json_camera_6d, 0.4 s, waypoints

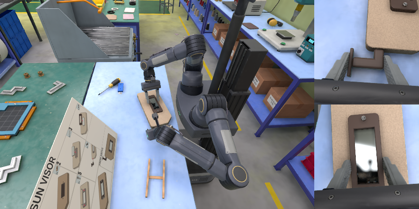R -25 -27 1099, 13 94 31, -93 23 -29, 57. L -19 144 952, -25 5 97, 94 -22 26, 60. Camera 787, 4 -72 -70
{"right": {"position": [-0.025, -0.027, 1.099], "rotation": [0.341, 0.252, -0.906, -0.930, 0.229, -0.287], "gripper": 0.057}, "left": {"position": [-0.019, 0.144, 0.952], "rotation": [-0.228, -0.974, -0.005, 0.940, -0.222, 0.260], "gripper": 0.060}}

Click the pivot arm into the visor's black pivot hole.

{"right": {"position": [-0.024, -0.019, 1.102], "rotation": [0.350, 0.246, -0.904, -0.926, 0.237, -0.294], "gripper": 0.046}, "left": {"position": [-0.021, 0.140, 0.956], "rotation": [-0.227, -0.974, -0.017, 0.938, -0.223, 0.266], "gripper": 0.050}}
